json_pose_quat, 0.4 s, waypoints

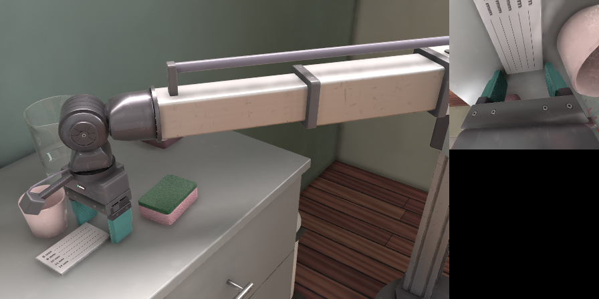R 699 -495 13, 0 0 -100, 8 -100 0, 70. Camera 1020 18 490, -67 -54 -51, -62 79 -1
{"arm": {"position": [0.699, -0.495, 0.013], "rotation": [0.000, 0.999, 0.039, 0.000], "gripper": 0.070}}

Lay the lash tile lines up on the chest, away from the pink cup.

{"arm": {"position": [0.703, -0.493, 0.014], "gripper": 0.056}}
